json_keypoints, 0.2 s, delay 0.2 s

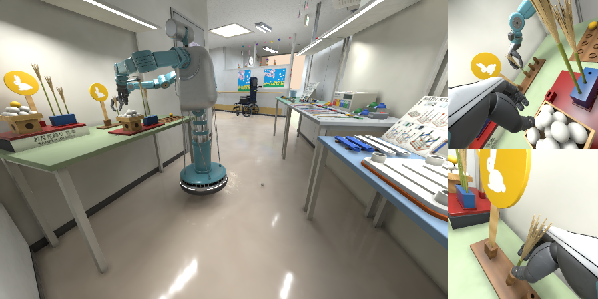R 673 37 864, -3 38 -93, 100 8 0, 24, tips 15 27 124, 21 67 125, 4 66 125. L 457 265 937, 0 0 -100, -77 64 0, 24, tips 15 -28 124, 21 -66 125, 4 -66 125. Base. Camera -214 1410 1036, 0 -93 -37, -100 0 -1
{"right": {"points": [676.1, -8.3, 975.6, 650.7, 34.9, 864.4, 694.4, 38.5, 864.5], "thumb": [14.9, 27.3, 124.3], "index": [20.7, 66.6, 125.5], "middle": [3.5, 65.8, 125.3]}, "left": {"points": [457.0, 265.7, 1057.0, 440.0, 279.6, 937.0, 473.6, 251.3, 937.0], "thumb": [14.8, -27.5, 124.5], "index": [21.3, -66.2, 125.2], "middle": [4.5, -66.5, 125.3]}, "base": [0.0, 0.0, 0.000]}

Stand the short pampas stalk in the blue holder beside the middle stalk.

{"right": {"points": [676.2, -8.6, 975.6, 658.0, 35.3, 864.4, 687.2, 37.7, 864.5], "thumb": [15.0, 34.6, 124.3], "index": [20.6, 57.1, 125.6], "middle": [4.3, 57.3, 125.4]}, "left": {"points": [457.1, 265.8, 1057.1, 440.0, 279.8, 937.1, 473.8, 251.4, 937.1], "thumb": [14.8, -27.7, 124.5], "index": [21.3, -66.1, 125.2], "middle": [4.5, -67.2, 125.4]}, "base": [0.0, 0.1, 0.000]}
